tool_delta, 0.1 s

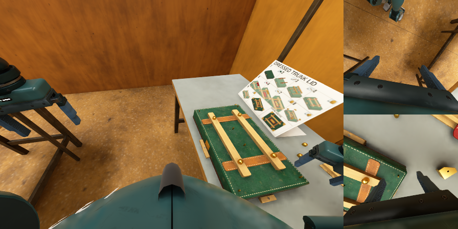R 499 422 139, 0 100 -1, 77 -1 -64, 83. L -330 243 200, 0 100 1, -94 0 -33, 110. Base. Head 0 45. Camera 546, 0 71 71, 100 0 0

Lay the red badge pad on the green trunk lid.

R524555504500500520500 L500500500 B500500500 E499500
